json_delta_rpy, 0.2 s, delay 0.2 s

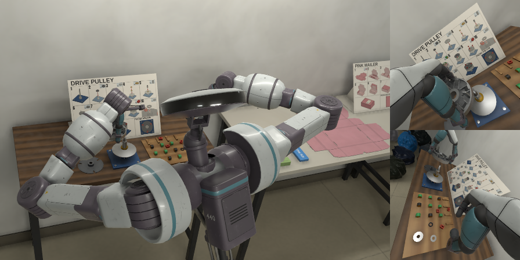R 595 -416 155, 1 -1 -100, 72 69 0, 21, tips 24 30 133, 25 87 135, 8 54 93. L 682 -46 171, 0 0 -100, -96 29 0, 101, tips 22 3 154, 30 -117 155, 5 -118 155. Camera -622 759 1326, 58 -57 -59, -62 -77 13

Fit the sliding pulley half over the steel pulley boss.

{"right": {"position": {"x": 0.0, "y": -0.1, "z": 0.0}}, "left": {"position": {"x": -4.9, "y": -15.8, "z": -1.2}, "rotation": {"roll": 0.0, "pitch": -0.1, "yaw": -0.3}, "grip": 0.72}}
